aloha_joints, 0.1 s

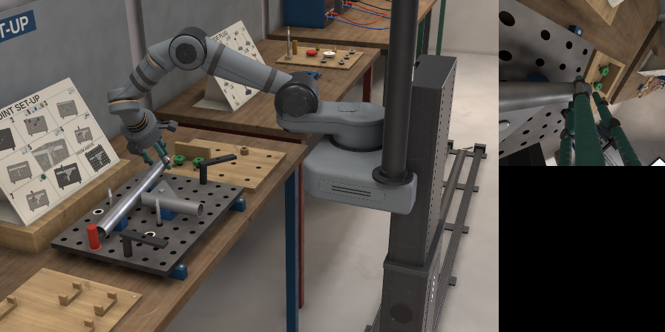R joints -13 -3 58 78 -58 69 -42, 660 -3 103, 5 -55 -83, 90 -34 28, 46. Torso joints 860. Base. Camera -300 1414 917, 38 -81 -45, -91 -41 -4
[-0.229, -0.052, 1.010, 1.357, -1.019, 1.202, -0.736, 0.36, 0.860, 0.000, 0.000, 0.000]

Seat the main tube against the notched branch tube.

[-0.226, -0.050, 0.998, 1.388, -1.004, 1.192, -0.702, 0.28, 0.860, 0.000, 0.000, 0.000]
